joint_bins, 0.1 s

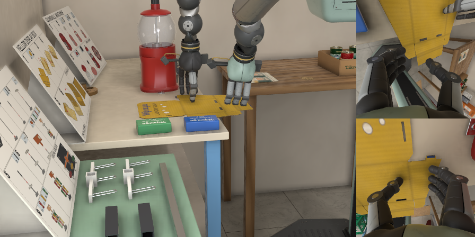R joints 92 16 -115 96 -70 -3 -111, 493 -85 22, 2 -8 -100, 17 -98 9, 55, tips 0 -37 145, 23 36 146, 0 36 146, -23 37 146. L joints 93 59 -124 136 -32 -15 -119, 359 102 72, 12 -53 -84, -4 -85 53, 43, tips 0 32 145, 23 -29 147, 0 -29 147, -23 -31 147. Torso joints 718. Base. Camera 456 1525 460, 5 -95 -31, -100 -4 -3

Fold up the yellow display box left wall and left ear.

128 128 128 127 128 128 128 114 128 127 128 128 128 128 128 128 128 128 128 128 117 125 126 120 136 125 118 88 128 128 128 128 128 128 128 128 128 128 128 128 128 128 128 128
